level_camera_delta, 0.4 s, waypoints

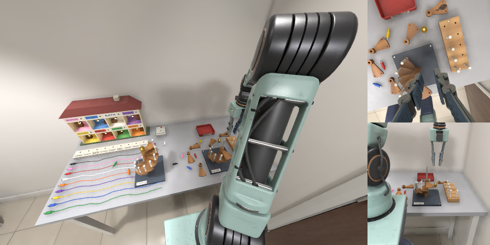R 276 500 487, -1 100 0, 98 1 18, 24. Base. Camera 728, 0 67 74, 100 0 0

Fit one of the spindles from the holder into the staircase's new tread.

R573627572500550500500 B500500500
